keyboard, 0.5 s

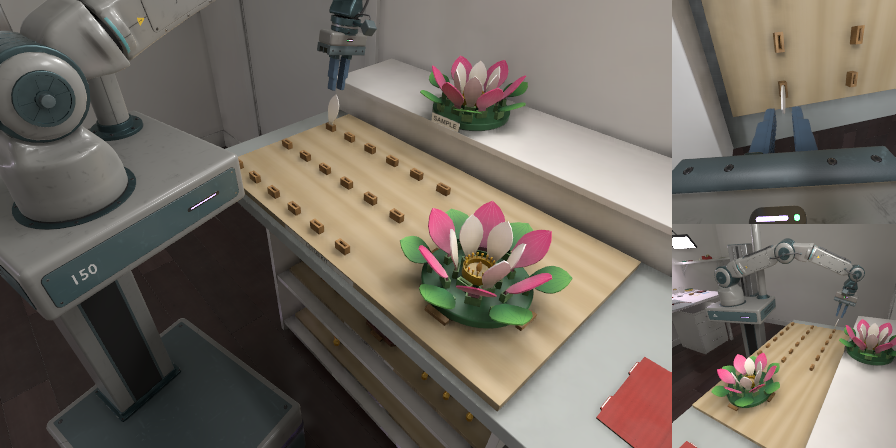R -8 421 1053, -17 97 -16, -75 -23 -62, 18. Base. Camera 549, -1 63 77, 100 2 0

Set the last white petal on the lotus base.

> a3 f13 s3 q1
